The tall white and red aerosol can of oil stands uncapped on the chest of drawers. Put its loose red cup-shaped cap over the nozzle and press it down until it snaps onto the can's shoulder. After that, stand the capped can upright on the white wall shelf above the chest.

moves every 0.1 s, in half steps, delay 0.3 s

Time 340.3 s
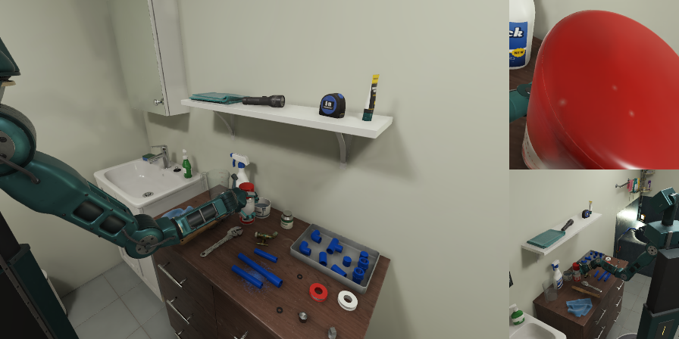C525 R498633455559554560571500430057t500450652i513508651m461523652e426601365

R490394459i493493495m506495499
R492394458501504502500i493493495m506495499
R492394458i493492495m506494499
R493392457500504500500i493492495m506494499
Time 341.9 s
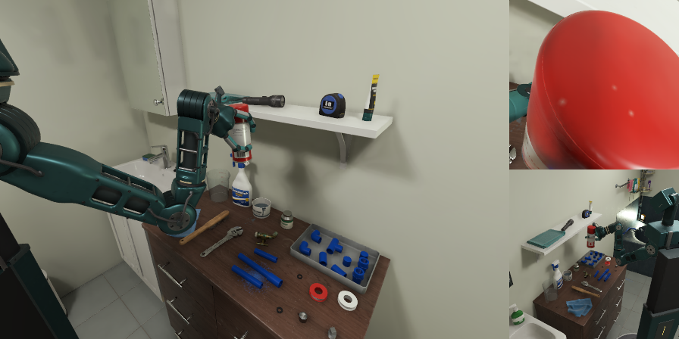C525 R495546423567548557565499424057t500450652i513507651m461523652e450584368

R531392490502504499500i495491496m504494499
R541398500i495491496m504494499
R554404510500504500500i495491496m504493499
R567418523498504501500i495491496m503493499
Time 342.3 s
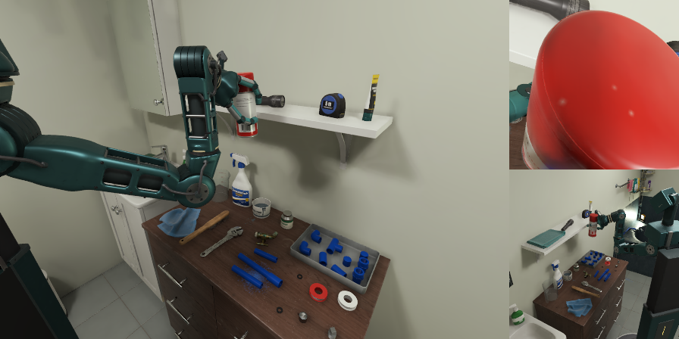C525 R500524419570546555562500422057t500450652i513507651m461523652e463566370

R579434537498504501500i495491496m503493499
R583456546498502501500i495491496m503493499
R584474550500502503500i495491496m503493499
R573488546500500503500i495491496m503493499
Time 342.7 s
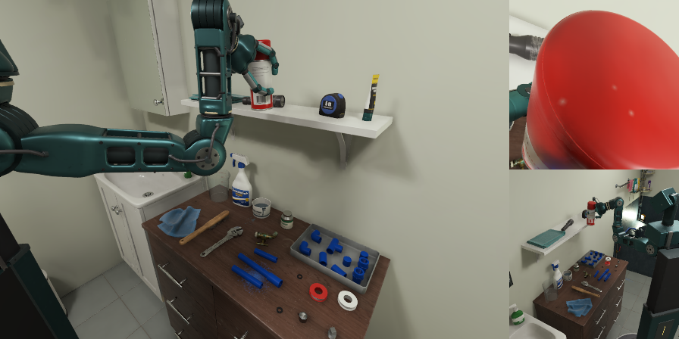C525 R512505422570547553560500420057t500450652i513507651m461523652e470545371

R557494536498500501500i495491496m503493499
R536496522i495491496m503493499
R513498510i495491496m503493499
Ri495491496m503492499
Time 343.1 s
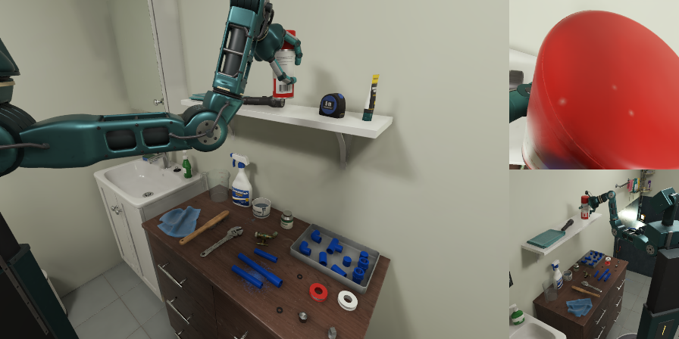C525 R528501431570549552560500420057t500450652i513507651m461523652e471532374

Ri495491496m502492499
Ri495491496m502492499
R508506507500500503500i495491496m502492499
R522518518499500506500i495491496m502492499
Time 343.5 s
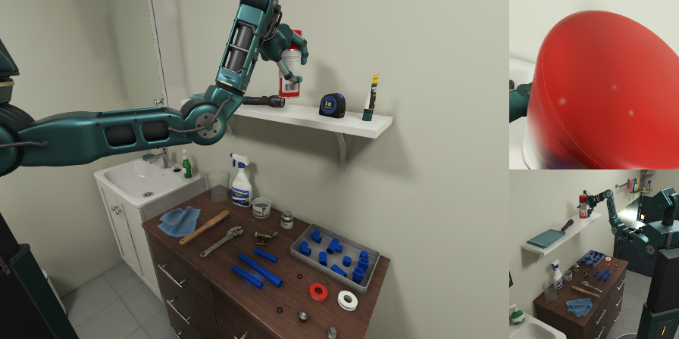C525 R532500433570549552560500420057t500450652i513507651m461523652e471528374

R528534521498500507500i495491496m502492499
R524548520498500507500i495491496m502492499
R516548513i495491496m502492500
R507536505i495491496m502492500
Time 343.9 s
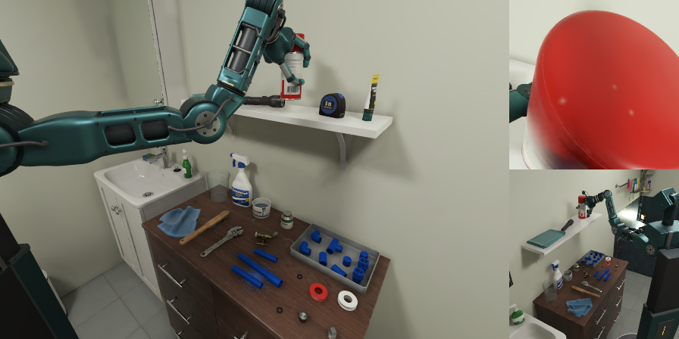C525 R535503436569551552560501420057t500450652i513507651m461523651e471528375

R502522499i495491496m502492500
R497514497i495491496m502492499
R497508497i495491496m502492499
Ri495491496m502492499
